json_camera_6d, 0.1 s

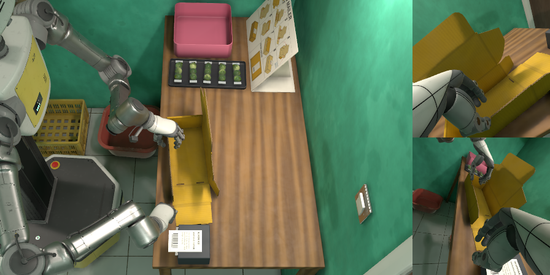R -155 291 1591, -3 49 87, 46 -77 45, 20, tips 16 32 134, 25 69 135, 6 69 135, -11 70 131. L -137 26 1737, 4 52 85, -100 4 3, 29, tips 15 -28 134, 25 -74 135, 7 -73 135, -11 -74 131. Base. Camera 2418, 4 -52 -85
{"right": {"position": [-0.155, 0.291, 1.591], "rotation": [-0.888, -0.416, 0.199, 0.459, -0.766, 0.450], "gripper": 0.020, "thumb": [0.016, 0.032, 0.134], "index": [0.025, 0.069, 0.135], "middle": [0.006, 0.069, 0.135], "ring": [-0.011, 0.070, 0.131]}, "left": {"position": [-0.137, 0.026, 1.737], "rotation": [0.021, 0.855, -0.519, -0.999, 0.040, 0.027], "gripper": 0.029, "thumb": [0.015, -0.028, 0.134], "index": [0.025, -0.074, 0.135], "middle": [0.007, -0.073, 0.135], "ring": [-0.011, -0.074, 0.131]}, "base": [0.000, 0.000, 0.000]}

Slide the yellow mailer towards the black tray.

{"right": {"position": [-0.151, 0.304, 1.586], "rotation": [-0.903, -0.384, 0.193, 0.429, -0.790, 0.437], "gripper": 0.020, "thumb": [0.015, 0.032, 0.134], "index": [0.025, 0.069, 0.136], "middle": [0.006, 0.069, 0.135], "ring": [-0.011, 0.070, 0.131]}, "left": {"position": [-0.138, 0.030, 1.734], "rotation": [0.064, 0.859, -0.509, -0.997, 0.082, 0.012], "gripper": 0.029, "thumb": [0.014, -0.028, 0.134], "index": [0.025, -0.073, 0.135], "middle": [0.007, -0.073, 0.135], "ring": [-0.011, -0.074, 0.131]}, "base": [0.000, 0.000, 0.000]}
